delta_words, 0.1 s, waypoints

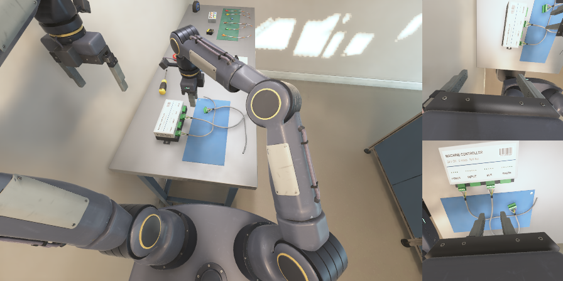R -67 478 500, 2 100 0, 13 -1 99, 33. L -289 299 373, 0 100 0, 99 0 -13, 110. Camera 1472, 0 84 54, 100 0 0

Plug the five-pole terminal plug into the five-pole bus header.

R right 3 up 10 near 1 tipleft 1 L down 1 tipaway 0
